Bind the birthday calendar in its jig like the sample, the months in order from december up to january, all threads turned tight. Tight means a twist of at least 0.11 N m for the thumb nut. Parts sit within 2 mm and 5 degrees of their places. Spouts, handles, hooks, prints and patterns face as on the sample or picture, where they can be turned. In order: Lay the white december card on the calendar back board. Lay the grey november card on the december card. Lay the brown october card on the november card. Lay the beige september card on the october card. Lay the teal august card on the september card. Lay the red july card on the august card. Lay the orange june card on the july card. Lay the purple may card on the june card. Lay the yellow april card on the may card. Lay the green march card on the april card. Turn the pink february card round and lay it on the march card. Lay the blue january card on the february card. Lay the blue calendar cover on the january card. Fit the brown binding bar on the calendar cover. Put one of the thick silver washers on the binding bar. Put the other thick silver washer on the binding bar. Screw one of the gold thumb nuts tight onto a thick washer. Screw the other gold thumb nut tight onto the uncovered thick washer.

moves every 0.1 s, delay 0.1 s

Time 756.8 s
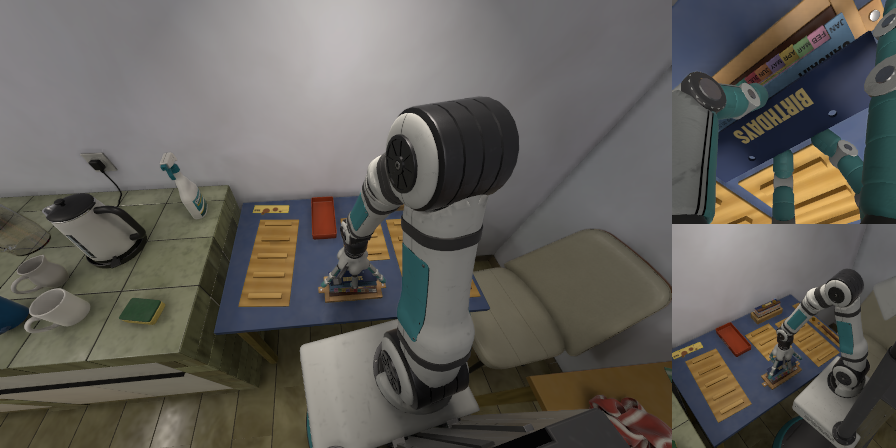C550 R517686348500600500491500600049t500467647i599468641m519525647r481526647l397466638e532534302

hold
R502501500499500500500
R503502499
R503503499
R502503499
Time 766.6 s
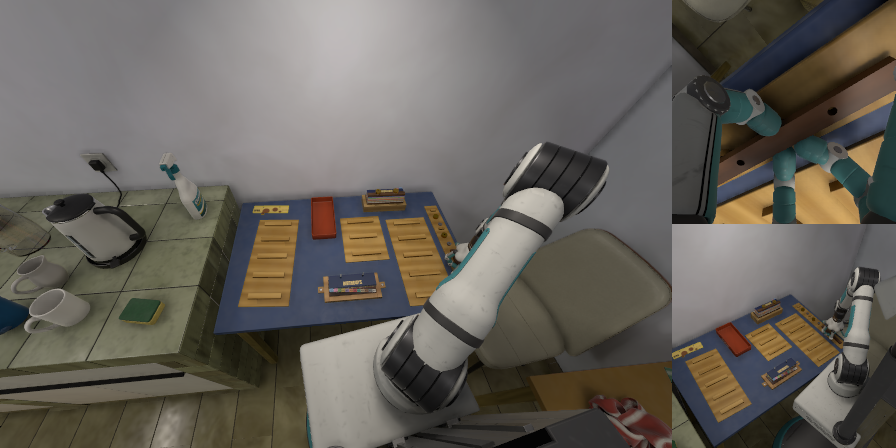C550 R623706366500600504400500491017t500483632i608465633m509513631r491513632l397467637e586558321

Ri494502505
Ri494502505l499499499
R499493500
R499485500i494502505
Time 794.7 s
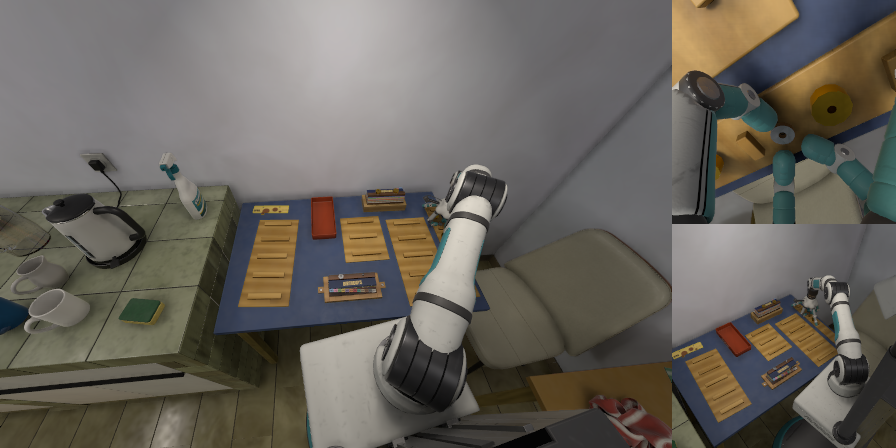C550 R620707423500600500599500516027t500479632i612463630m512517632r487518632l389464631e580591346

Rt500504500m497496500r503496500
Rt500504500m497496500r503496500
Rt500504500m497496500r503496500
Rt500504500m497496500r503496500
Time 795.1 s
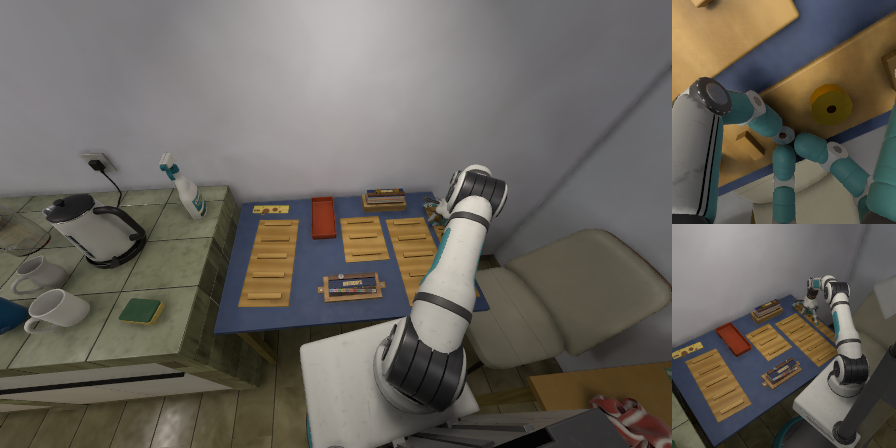C550 R620707423500600500599500516015t500484632i612463630m509513632r491513632l389464631e580591346

Rt500499500m500499500r500499500
Rt500501498i498501501m499499498r501498498l500500499
Rt500503497i494502505m499498497l503501503
Ri494502505r502498498l505502504
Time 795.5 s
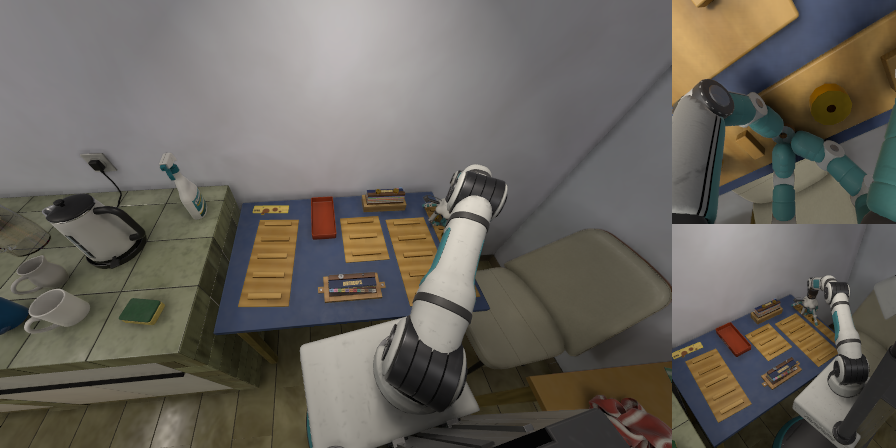C550 R620707423500600500599500516013t500485632i612464630m508511633r492511633l389464631e580591346

Rt500503499i495502504m499498499l504501503
Ri494502505m498498499l504501503
Ri494502504l506502505
R500499499i494502504
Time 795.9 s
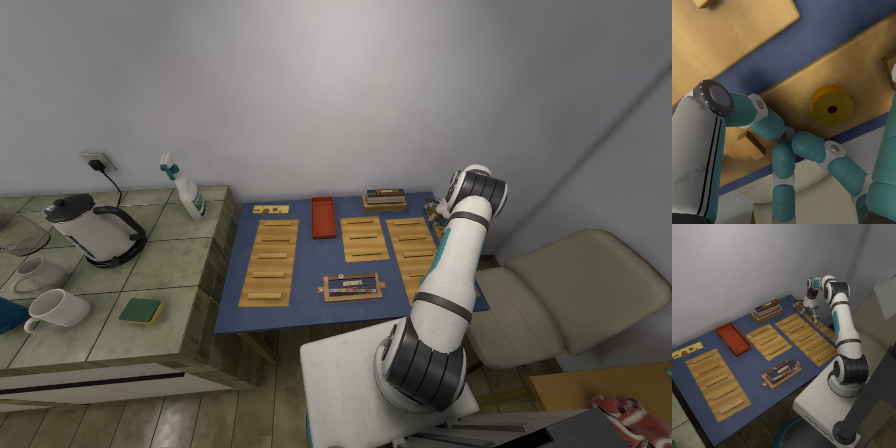C550 R620707423500600500599500516012t500486632i605466635m509511632r492511632l393465634e580591346

R500494499i494502504l505502504
R500486499l503501502
R500472499501497500500i495502503
R498459498501493500500i496502503l501500500
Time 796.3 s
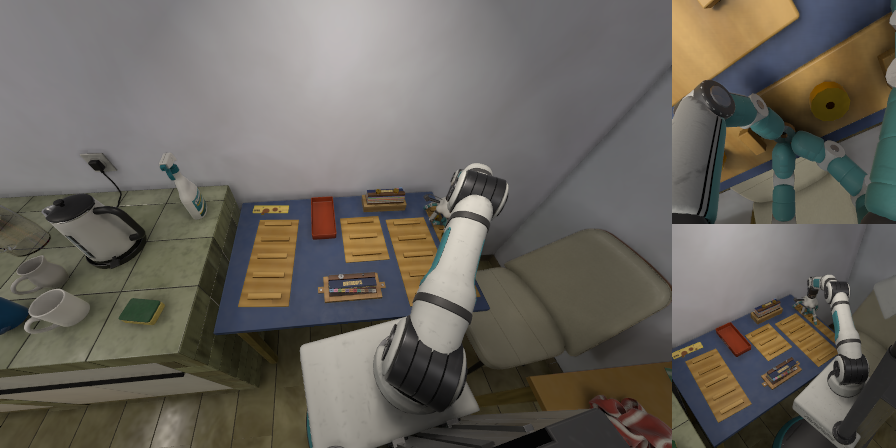C551 R620703423500600500599500516012t500486632i599468639m508511632r492511632l398467638e580586344

R493453494500488500500i497501502l503501502
R486455489500484500500l504501503
R474467480500483500500l504501503
R464480472500482500500
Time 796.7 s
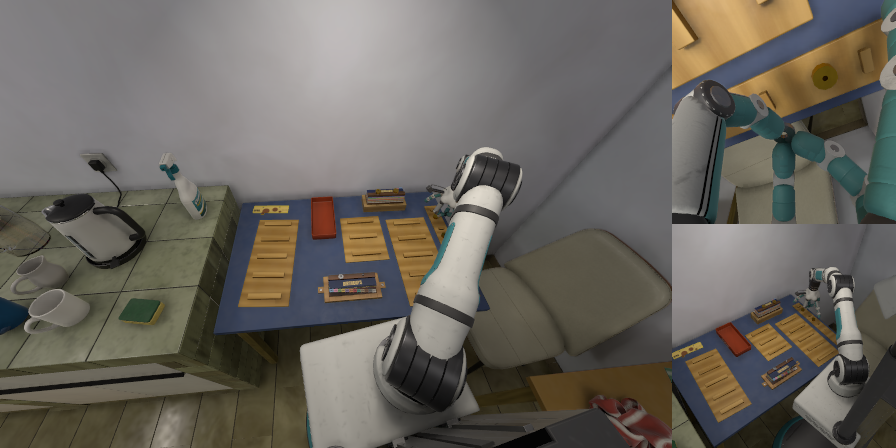C551 R617687421500600500595500532012t500486632i596469641m508511632r492511632l400467639e577575340

R459490468499482500500l500500499
R458496467499482500500
R457499467500482500500l500500499
R457499467500481500500r502499499l502501501
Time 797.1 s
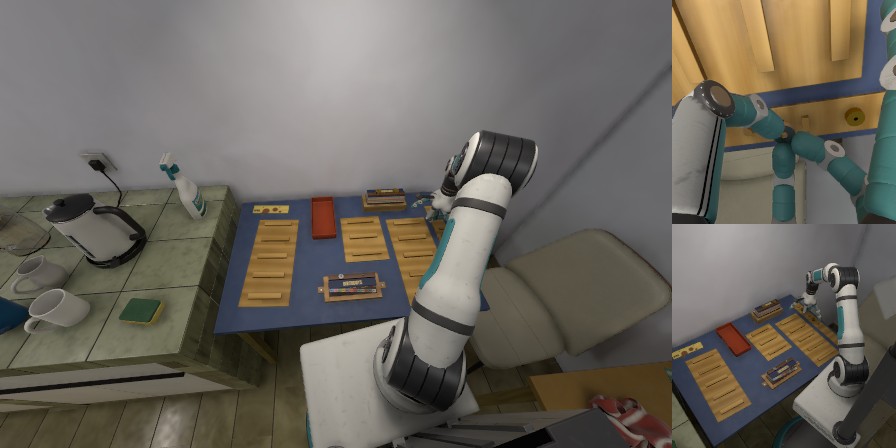C550 R598681406501600500580499559012t500486632i596469641m508511632r492511632l402468640e566555330

R457499467499481500500
R457500467499482501500
R457499467500482501500
R458499467500482500500
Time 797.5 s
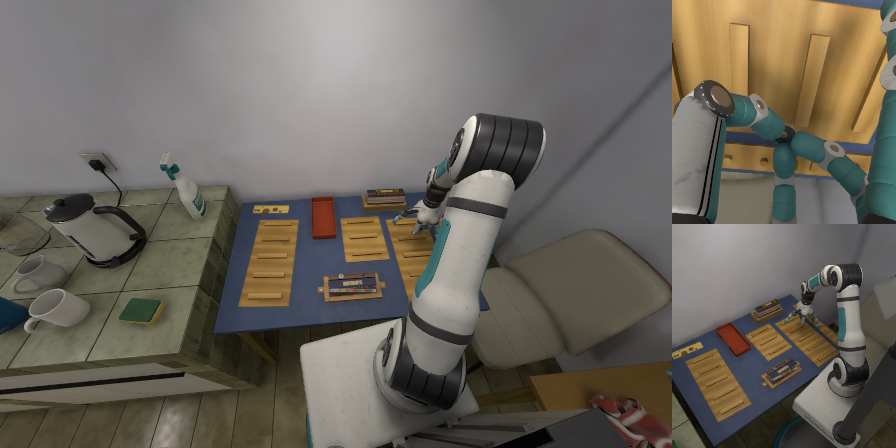C550 R582681394501600500563499577012t500486632i596469641m508511632r492512632l404469641e559547324

R458499466499482500500
R458500466499482501500
R458499467500482501500
R457499467500482500500
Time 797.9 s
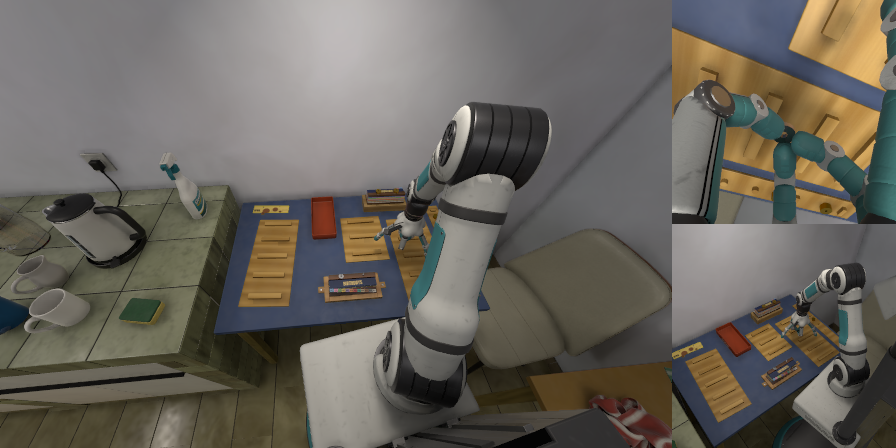C550 R564681379501600500540500592012t500486632i596469641m508511632r492512632l404469641e551540316

R457499467499482500500
R458500467499482501500
R459500468500482501500
R461500469500483501500
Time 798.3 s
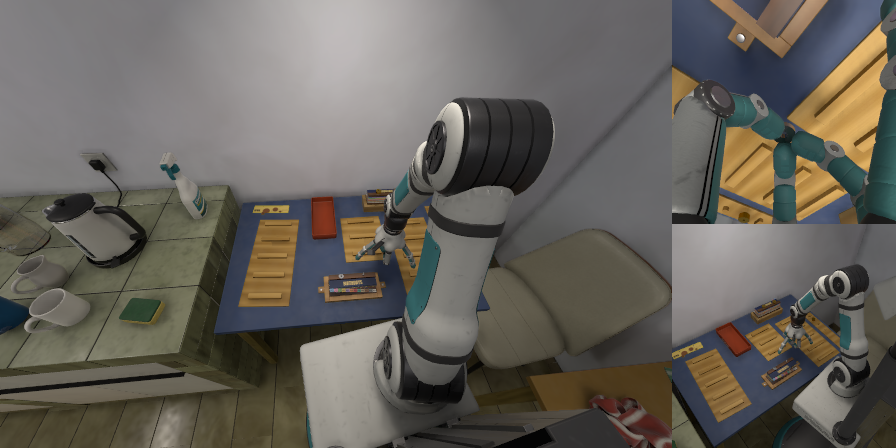C550 R543682363501600500510500600012t500486632i596469641m508511632r492512632l404469641e541534305

R467503473500486501500
R475506479499490501500
R485507488499495500500
R494508495
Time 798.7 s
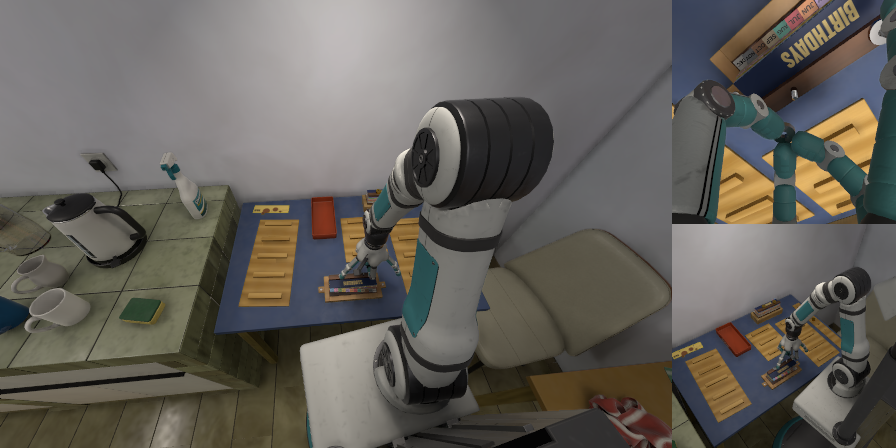C550 R531683353501600500492500600012t500486632i596469641m508511632r492512632l404469641e538533302

R499505498500500501500
hold
hold
hold
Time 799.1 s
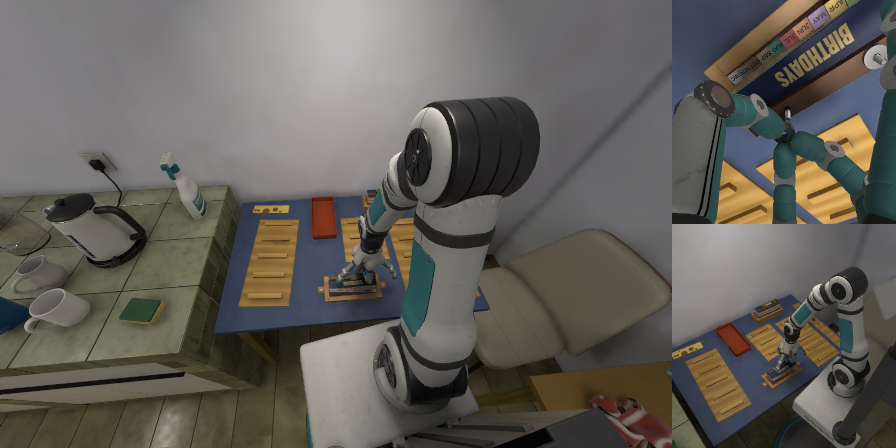C550 R529685352500600500490500600012t500486632i596469641m508511632r492512632l404469641e537533303

hold
R502500500m497498498r500498499
R503500500
hold
hold
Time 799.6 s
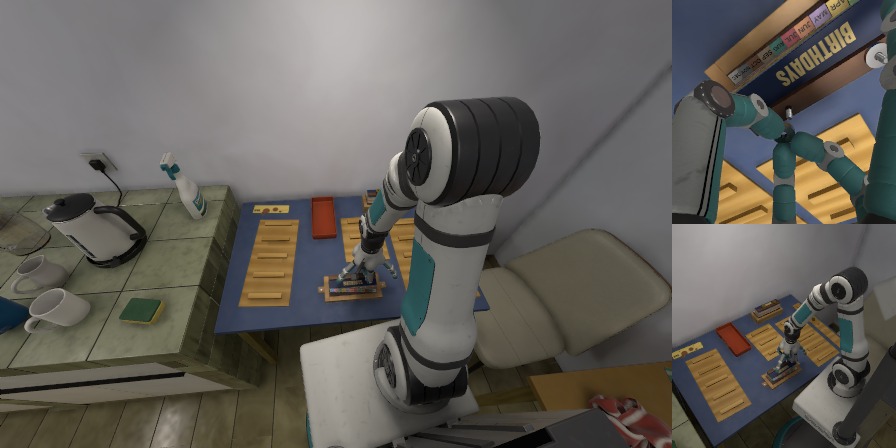C550 R529685352500600500490500600012t500486632i596469641m508511632r492511632l404469641e537534303

hold
R498503499
R497506499
R497506499
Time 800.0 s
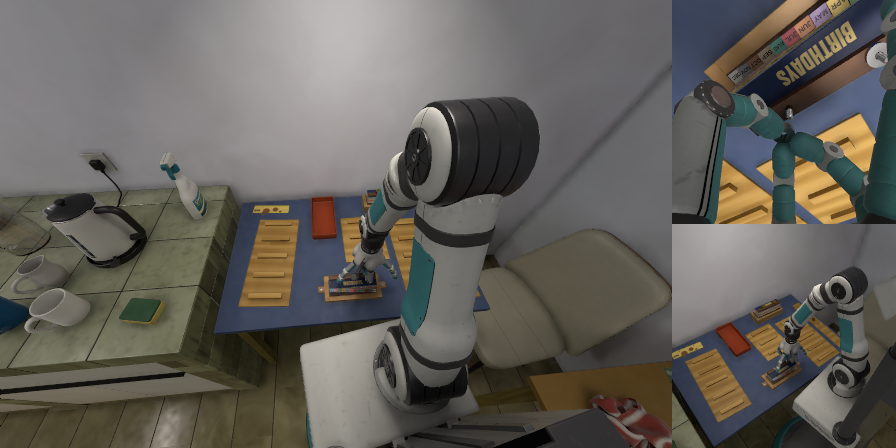C550 R529686352500600500490500600012t500486632i596469641m507511632r491511632l404469641e537534304

R498503499
R499501499
hold
hold
